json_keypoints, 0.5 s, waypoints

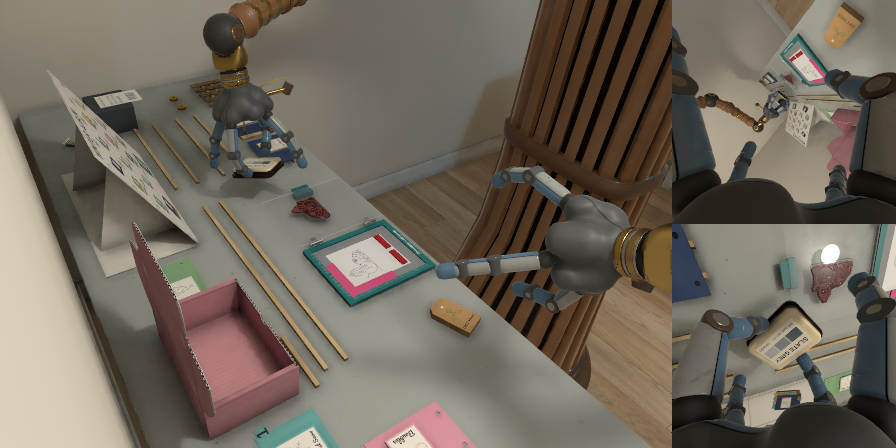R 588 -324 97, -8 24 -97, 79 61 9, 65, tips 0 -43 178, 115 0 177, 0 42 178, -116 0 177. L 436 272 249, 0 -87 -50, -2 50 -87, 149, tips 0 84 179, 146 0 158, 0 -84 179, -143 0 160. Base. Camera 988 649 744, -42 -66 -62, -86 52 3
{"right": {"points": [597.6, -353.0, 212.5, 554.2, -349.7, 92.9, 621.4, -298.1, 100.1], "thumb": [0.0, -42.6, 178.3], "index": [115.3, 0.0, 176.9], "middle": [0.2, 42.0, 178.2], "ring": [-115.5, 0.0, 177.2]}, "left": {"points": [436.2, 376.0, 308.7, 434.8, 313.8, 175.9, 437.4, 229.9, 322.3], "thumb": [0.0, 84.4, 178.6], "index": [145.8, 0.0, 157.8], "middle": [-0.3, -84.0, 178.8], "ring": [-143.2, -0.1, 160.1]}, "base": [0.0, 0.0, 0.000]}

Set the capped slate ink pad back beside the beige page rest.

{"right": {"points": [593.5, -383.3, 185.9, 567.7, -406.9, 65.9, 618.8, -359.2, 65.9], "thumb": [0.0, -34.6, 175.9], "index": [115.9, 0.0, 177.1], "middle": [0.3, 30.6, 174.8]}, "left": {"points": [436.1, 376.0, 309.1, 434.7, 313.9, 176.0, 437.2, 229.8, 322.9], "thumb": [0.0, 84.6, 178.6], "index": [145.9, 0.0, 158.0], "middle": [-0.3, -84.2, 178.7], "ring": [-147.1, 0.0, 156.2]}, "base": [0.1, 0.0, 0.000]}
